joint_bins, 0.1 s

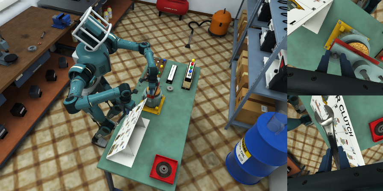R joints 127 64 -109 99 -72 101 -43, 430 -346 1101, 0 0 -100, 98 -20 0, 17. L joints 94 3 -86 67 -88 96 -99, 507 -31 998, 0 1 -100, -29 96 1, 27. Torso joints 382. Base. Camera 737 -1047 2150, -18 63 -76, 95 32 4

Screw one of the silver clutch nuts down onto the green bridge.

128 128 128 128 128 128 128 0 134 128 131 125 132 134 130 63 128 128 128 128
